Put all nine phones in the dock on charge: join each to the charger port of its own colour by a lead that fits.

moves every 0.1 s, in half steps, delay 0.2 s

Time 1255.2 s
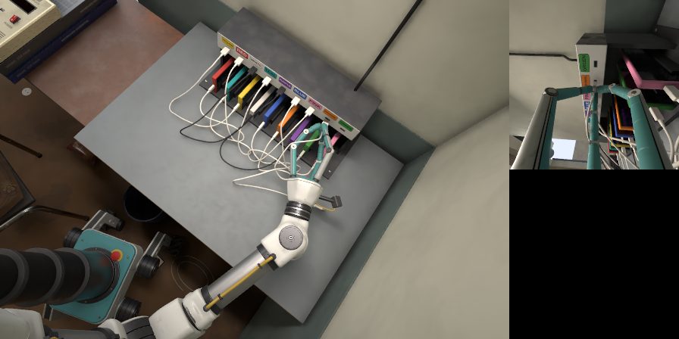C571 R556676338530495595456588519002t500492699i507506699m496503698e458667219

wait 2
R498496501
R499496502
hold
R501496502
R501496502
R501496502
hold
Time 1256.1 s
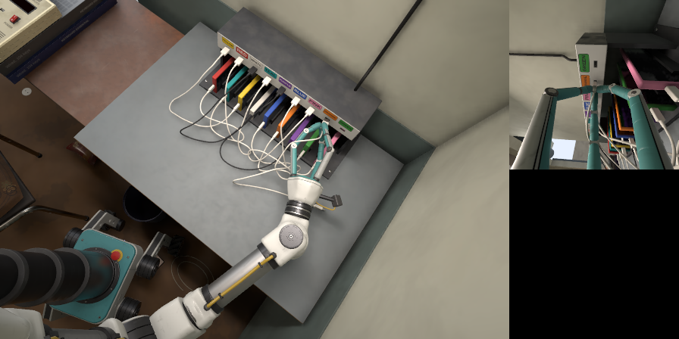C571 R557675339530495595456588519002t500492699i507506699m496503698e458667219

hold
R498496501
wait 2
R498496501500502500500
R499496502500504500500
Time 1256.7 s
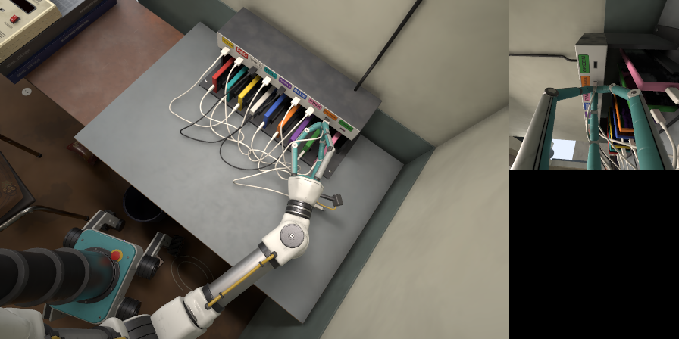C571 R557675339530495595456588519002t500492699i507506699m496503698e458667219

R499496502500508500500
R499496502500510500500t500509497i489491495m509494496
Rt500510496i488491494m510493495
Rt500511496i486490494m512493495
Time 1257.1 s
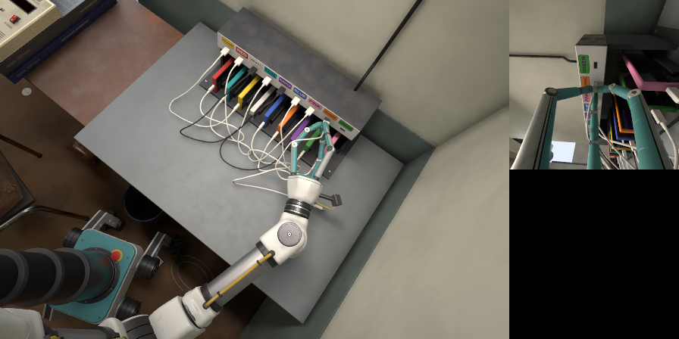C571 R557675339533495594456588520002t500492699i507507699m496503698e457668219

Ri487490494
hold
hold
R499498502500506500500
R499498504500512500500
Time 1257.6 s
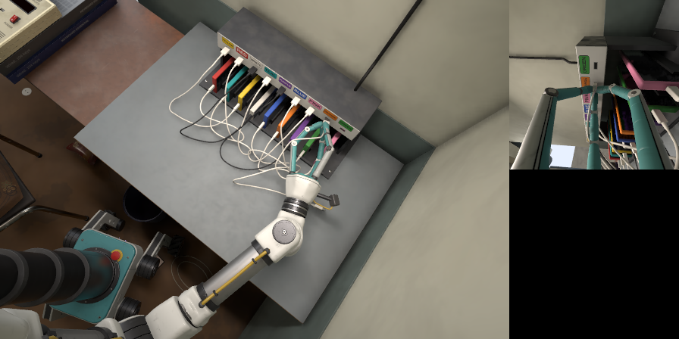C571 R557675339534495594457588521002t500492698i506507698m496503698e456668219

R495498506500518500500
R494496508499522498500
hold
R497494505502512499500
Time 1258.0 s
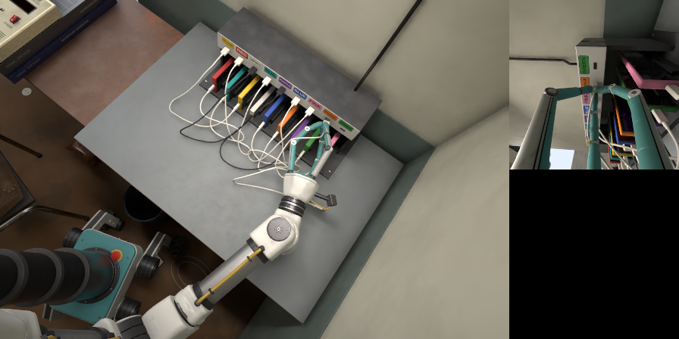C571 R557676340540495592458588523002t500492698i506507698m496503698e453669219

hold
hold
hold
hold
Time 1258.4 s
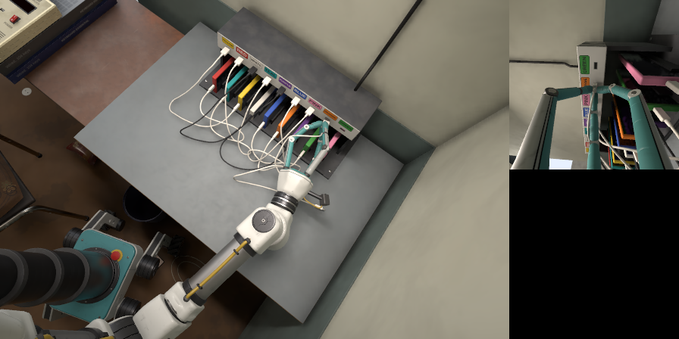C571 R557675340546494589460588526002t500492698i506507698m496503698e451669219

R501496502500498500500
R500496500500496500500
R501496498
hold
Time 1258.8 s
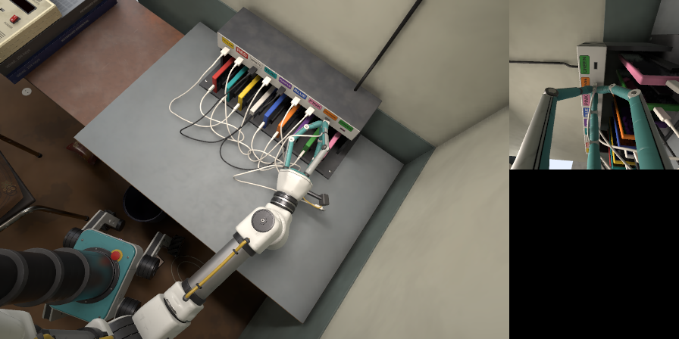C571 R557675340545494589459588526002t500492698i506507698m496503698e452669219

R499496496
hold
hold
Rt500509497i489491495m509494496
Rt500507498i492492497m507495497
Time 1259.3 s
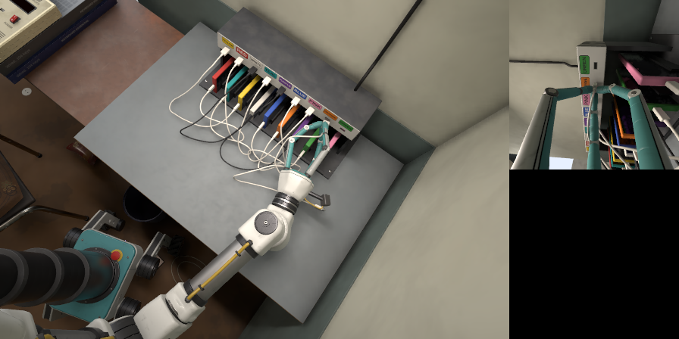C571 R557675340544494590459588526002t500492698i506507698m496503698e452669219

hold
hold
R498496501500502500500t500510497i489491495m510494496
R496496501500504500500t500508498i491492496m508495497
R495496504500506500500t500509497i490491495m509495496
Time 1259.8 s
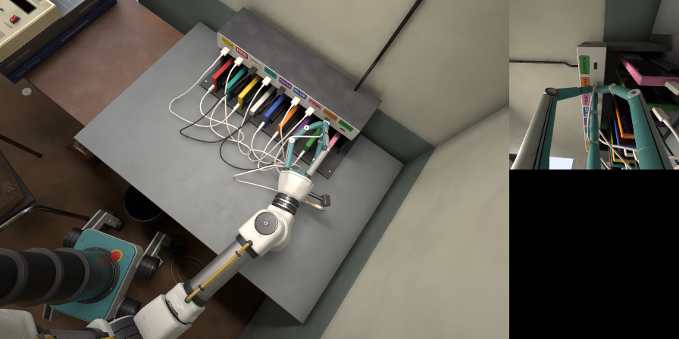C571 R557675339544494590459588526002t500492699i507507699m496503698e452669218

R495496506500506500500t500510496i488490494m511493495
Rt500512496i486489494m513492495
hold
hold
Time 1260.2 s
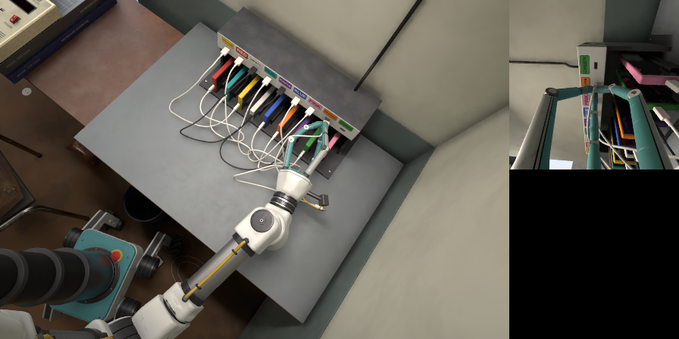C571 R557675340546494588460588527002t500492699i506507699m496503698e451669218

hold
hold
R499498504500506500500
R498498507500508500500
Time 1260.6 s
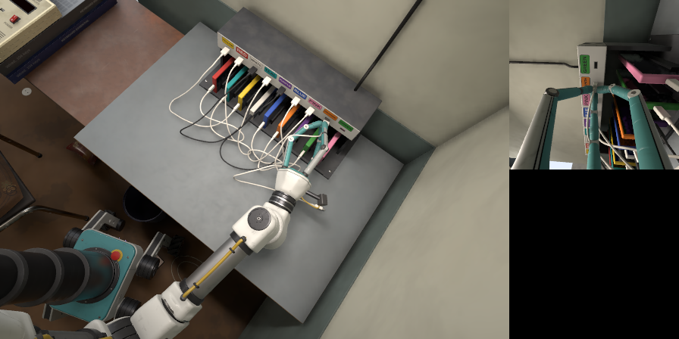C571 R557675340547494588460588527001t500492699i506507699m496503698e451669218

R497498509500512500500
R495496512500512500500e479510521
Re481510522
hold
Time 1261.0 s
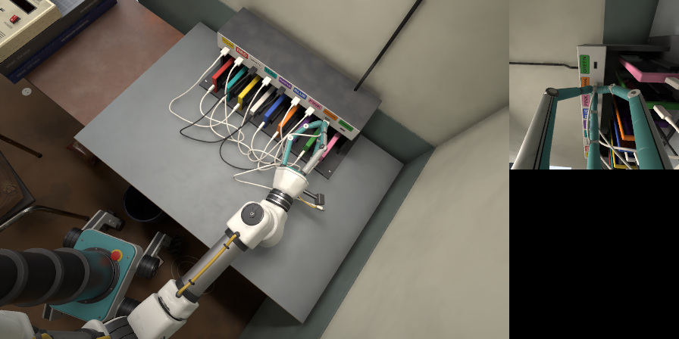C571 R557676340551495586461588529001t500492699i506507699m496503698e449670219

hold
hold
hold
hold
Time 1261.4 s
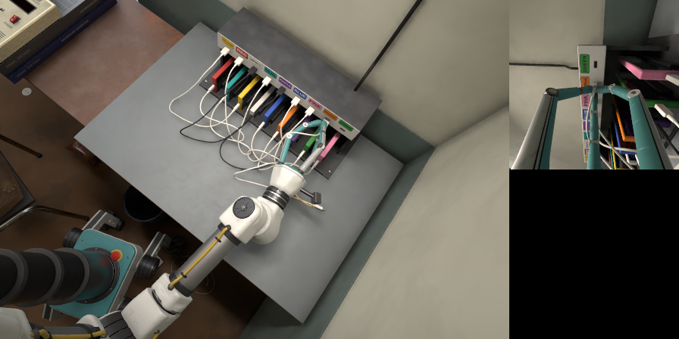C571 R557675340553494585462588530001t500492699i506507699m496503698e447671221

R499496502
hold
R498496501
R496496499500502500500
R496496499500506500500
R494496502500510500500
R494496502500514500500t500508497i490492496m508495496
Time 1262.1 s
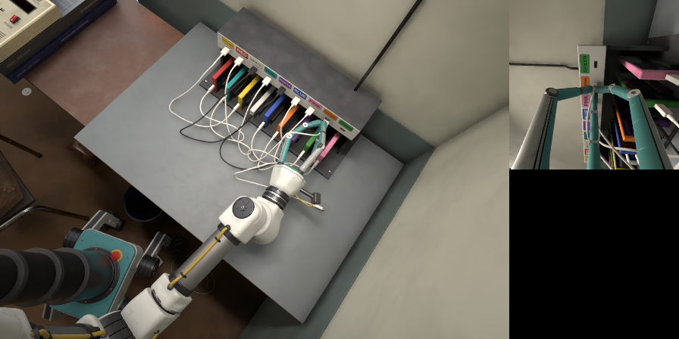C571 R557676340553494584462588530001t500492699i507507699m496502698e445672221

R495496504500514500500t500509497i490491495m509495496
Rt500510496i488490494m510494495
Rt500512496i486489494m512493495
R499496498499504498500i486489493m513492494
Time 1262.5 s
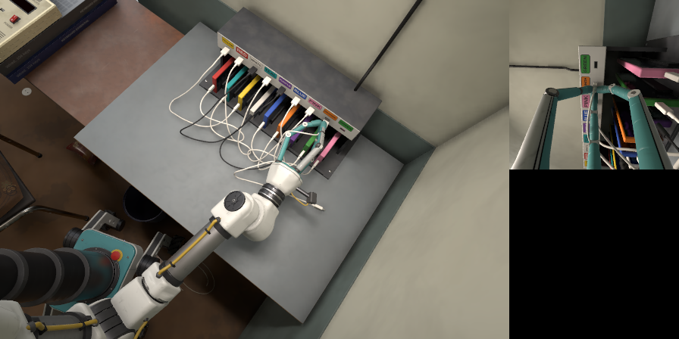C571 R556675340559495581464588532002t500492699i507507699m496503698e437674229

R499496498
hold
hold
hold
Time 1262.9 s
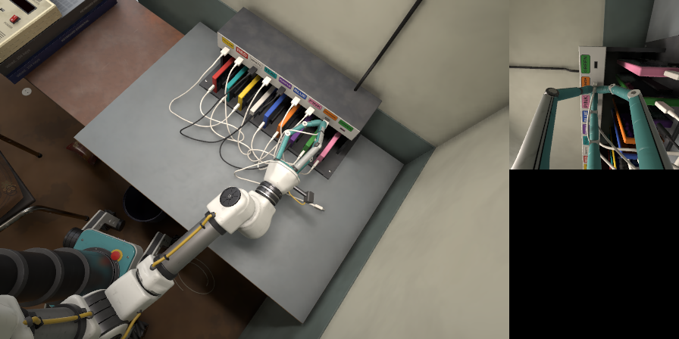C571 R556675340560494580465588532001t500492699i506507699m496502698e436674230

hold
hold
hold
hold
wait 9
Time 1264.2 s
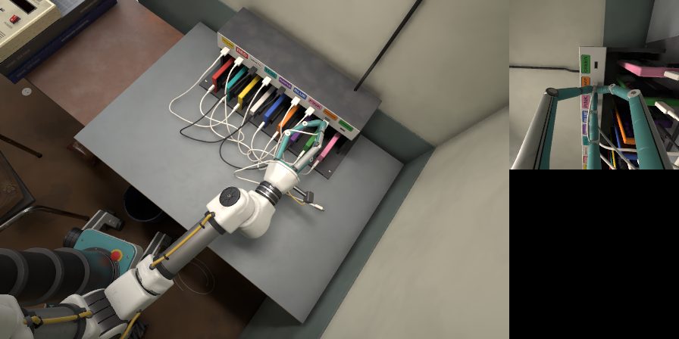C571 R556675340560494580465588533001t500492699i506507699m496502698e436674230

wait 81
R499496502500502500500
hold
R501496504
R501496504
hold
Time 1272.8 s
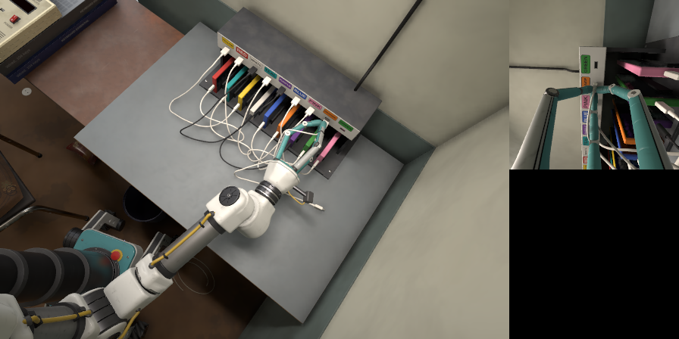C571 R556675340561495579466588533001t500492699i506507699m496502698e435675232

hold
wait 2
R500496500t500518493i479485490m520489490
R497496497t500521491i476483487m524486487
R496496495500498500500i475482487
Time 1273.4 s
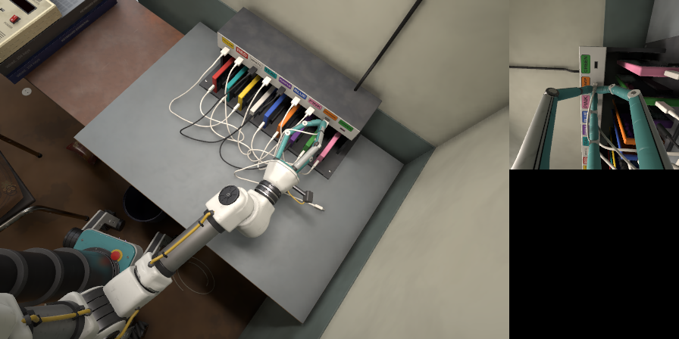C571 R556675340561495579466588533001t500492699i506507699m496502698e435675232

R494498493500496500500
R495496491500494500500t500514495i484486492m516491493e524494468
R495496489502492499500e529492464
R495496491502492499500
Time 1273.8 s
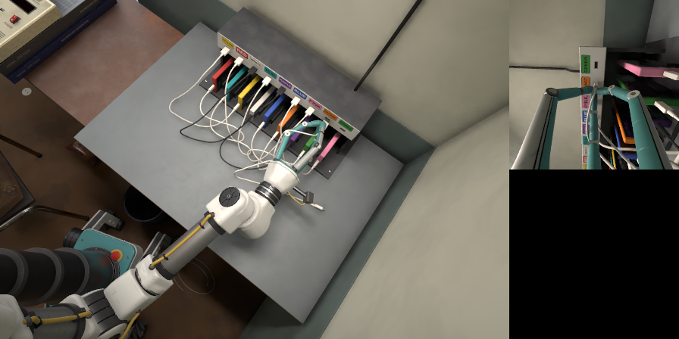C571 R556675340560495580465588532000t500493699i502508698m496501698e436674229

hold
hold
hold
hold
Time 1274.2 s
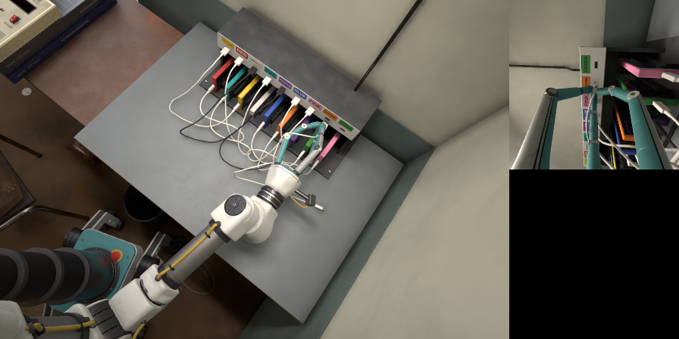C571 R556675339557494582464588532001t500493699i502508698m496501698e439673226

R498496499
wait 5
R494494493494500495500t500513495i488487493m515493493
R492494488491500490500t500512496i490488495m513494495
R489492483487500483500t500511496i491489495m512494495
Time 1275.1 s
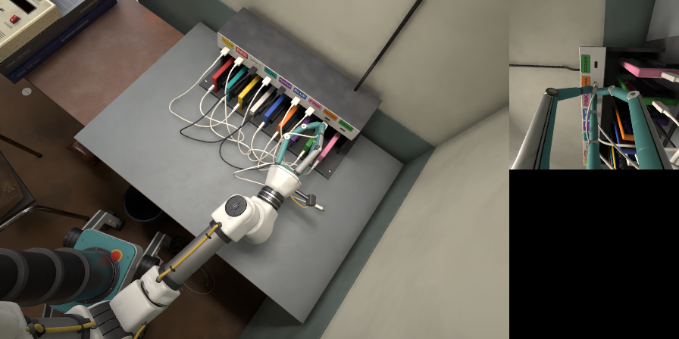C571 R556675339557494582464588531001t500493699i502508698m496501698e439673225

R488492481486500481500t500510496i492489495m511495495
R487492479485500477500t500510497i492489496m511495496
R489492476483500478500t500509497i493489496m510495496
R488492474482500474500i493490496
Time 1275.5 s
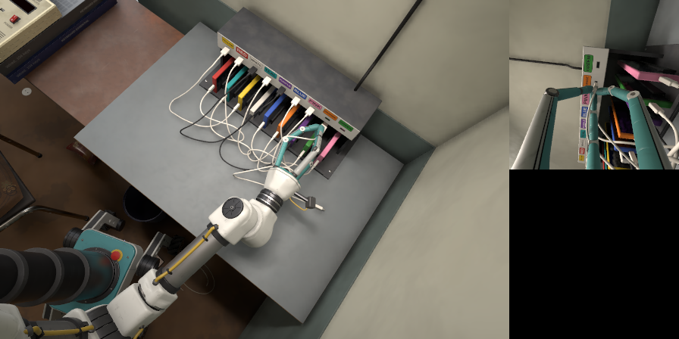C571 R554675336556495582471593525001t500492699i503508698m495501698e438673221

R490492474480500475500
R491494478478502475500m510496496
R492494481476504476500i493490496
R493494483476506476500
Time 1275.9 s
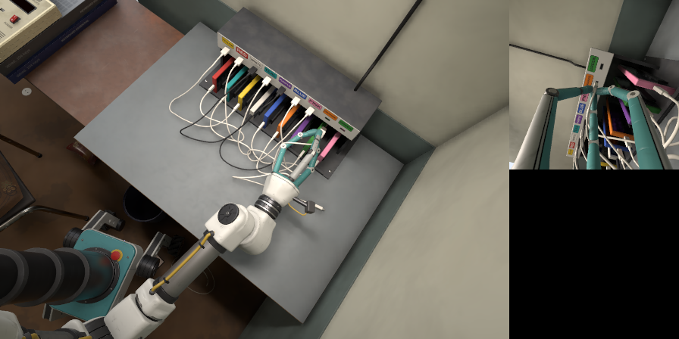C571 R553675332556496583484598515001t500492699i503508699m495501698e438672217

R495494485476508476500
R495494485475508478500
R497496484474508476500
R495496485472508477500
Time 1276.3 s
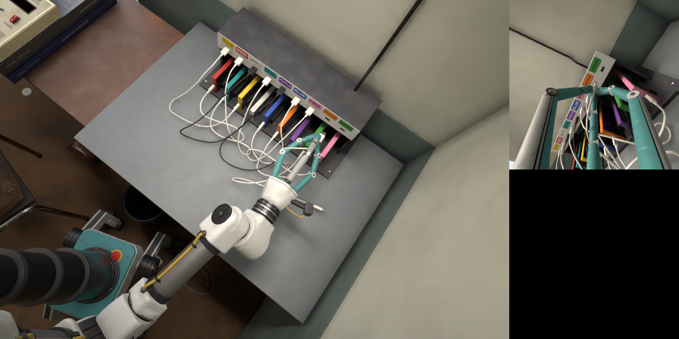C571 R553674330558500581497600502001t500492699i503508699m495502698e432673220

R497496484474510476500
R497496484474510476500
R500496485474510476500
R500498485472508477500
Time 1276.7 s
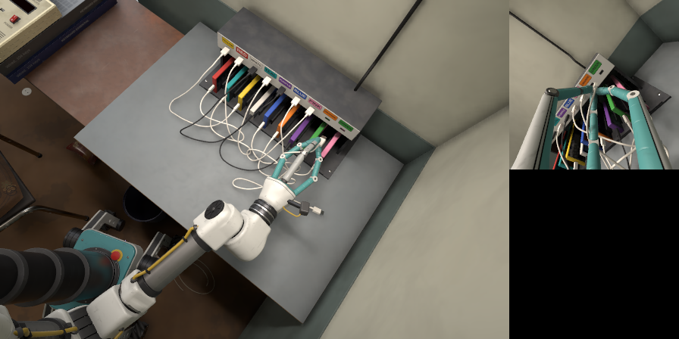C571 R553674327562505578509599487001t500492699i503508699m495502698e427674225

R499498484472508477500
R499498484472508475500
R499498484474510474500
R499498484474510474500
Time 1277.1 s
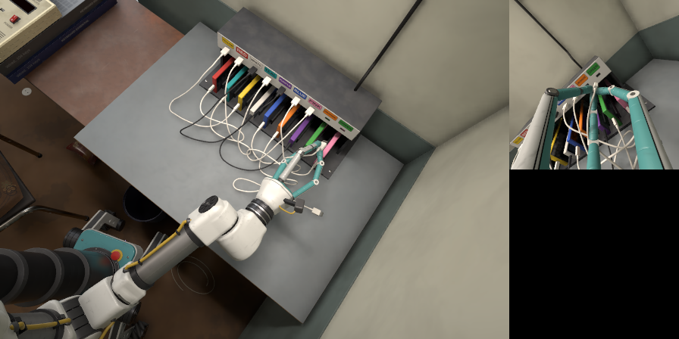C571 R553675324566508574521594471001t500492699i503508699m495502698e423675229

R499498484474510476500
R501500483474508476500
R501500483474508476500
R501502483472508477500
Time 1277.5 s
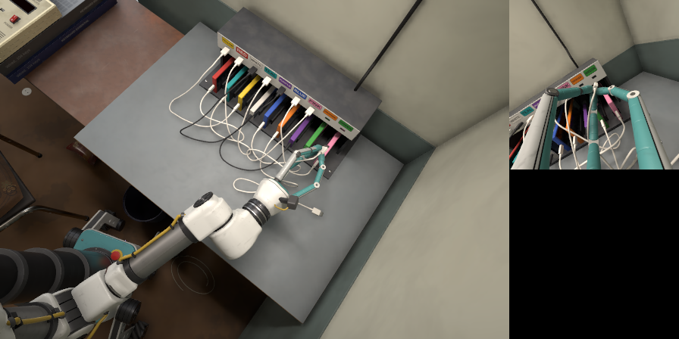C571 R554675322571510569531585457001t500492699i503508699m495502698e419675232

R499502484472510477500
R502500485473510479500
R502500485474508483500
R502500485475508485500
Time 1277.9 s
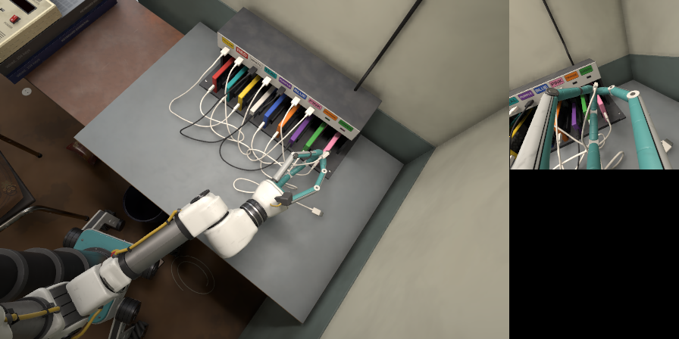C571 R555676319576511564538573443001t500492699i503508699m495502698e415675236

R501500483473508487500
R501500483474510491500
R501500483476510495500
R501500483474510497500e491498532
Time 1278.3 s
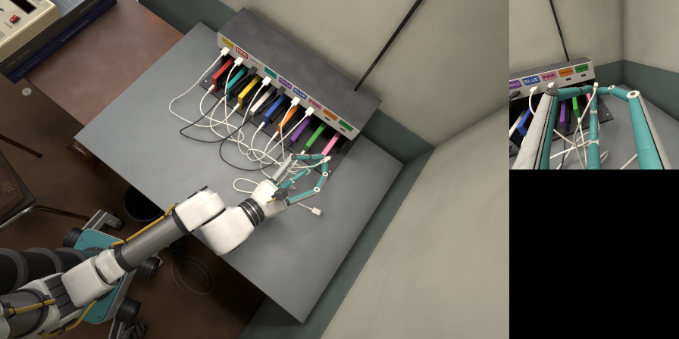C571 R556677316579514559541560431001t500492699i503508699m495502698e412674240

R502502485474510497500e493498531
R502500485474510497500e494496535
R502502485474510497500e493494540
R502502485474510497500e492494542
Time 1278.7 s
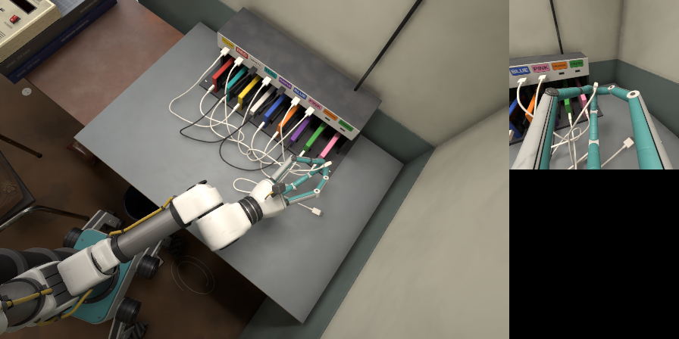C571 R556678313583520552538549421001t500492699i503508699m495502698e410674246

R503502482474510497500e493494542
R504502484474510497500e493494542
R502502485475510499500e496492543
R502504487475510499500e495492541
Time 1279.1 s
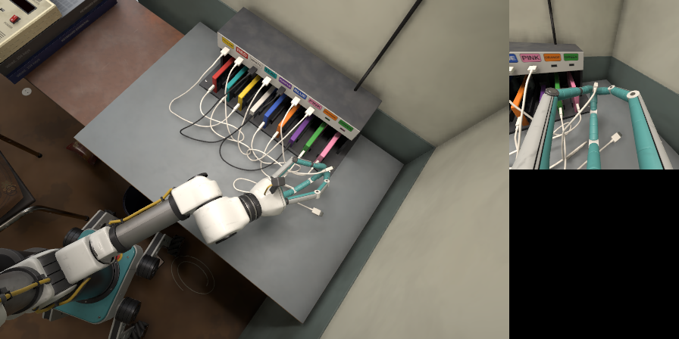C571 R557679310586526545534537413001t500492699i503508699m495502698e409673252

R502504485474510497500e501494531
R504504486474510497500e505498517
R504504486472510498500e512500507
R504504486472510498500e516502499
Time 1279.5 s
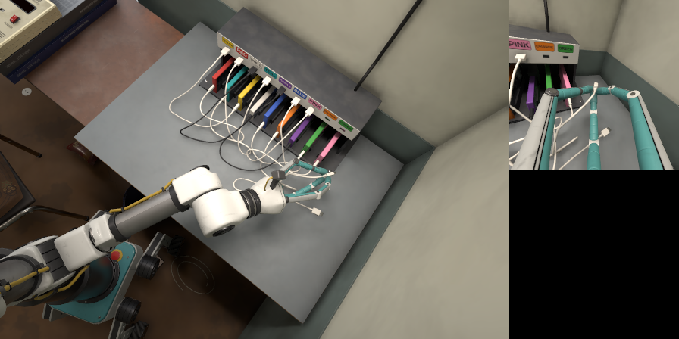C571 R558680308588531537530525408001t500492699i503508699m495502698e408672257

R504504486474510497500e517504495
R505506488474510497500e521506492
R505506488474510497500e524506489
R505508488474510497500e525506486
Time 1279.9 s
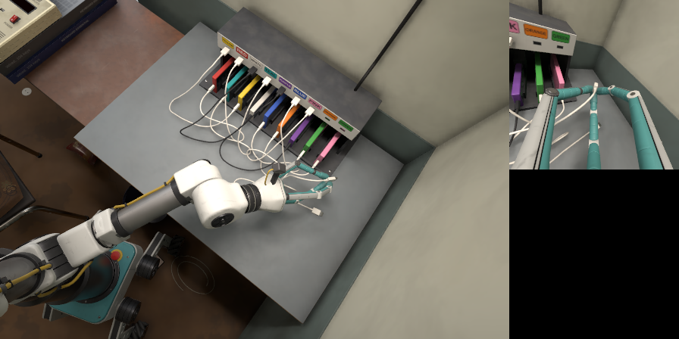C571 R559682305590536526524509403001t500492699i503508699m495502698e410672257

R505508488474510497500e523504493
R505508490474508497500e525504493
R507506490474508497500e531506491
R508508491474510497500e530504495
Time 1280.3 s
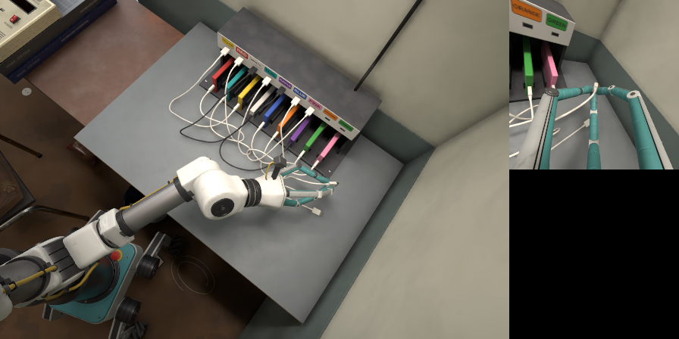C571 R560684303591538517520497402001t500492699i503508699m495502698e413673256

R508508491475510499500e525502507
R511510488478516504500e526496530
R514514490482522509500
R517516489485526513500
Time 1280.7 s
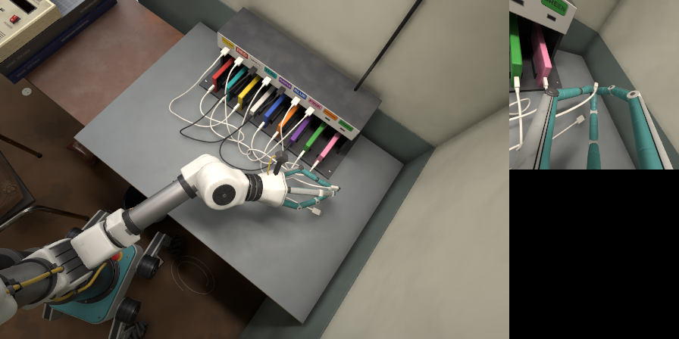C571 R562685300592539506514481403001t500492699i503508699m495502698e417673256

R522520489486528515500
R522520491486528517500
R523520493488528516500
R521520494488528516500
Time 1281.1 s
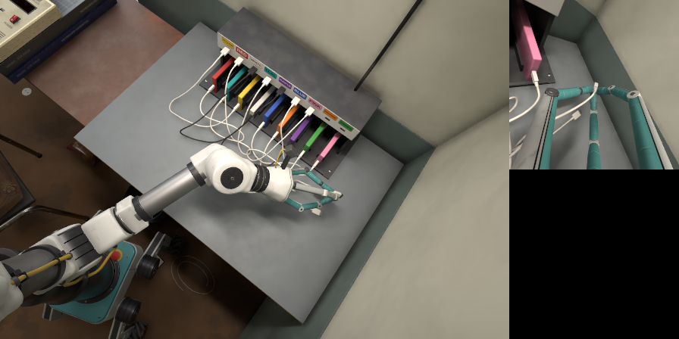C571 R565689298589545489502473404001t500492699i503508699m495502698e423671266

R520520496488528516500
R518520497488528516500
R518520497488528516500
R516522497487526514500
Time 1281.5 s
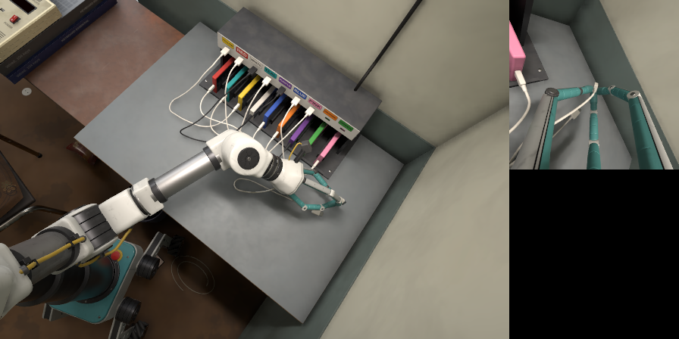C571 R568693296583551475492467406001t500492699i503508699m495502698e429669273

R514522498489524514500
R510524497
R507522496
R503524497
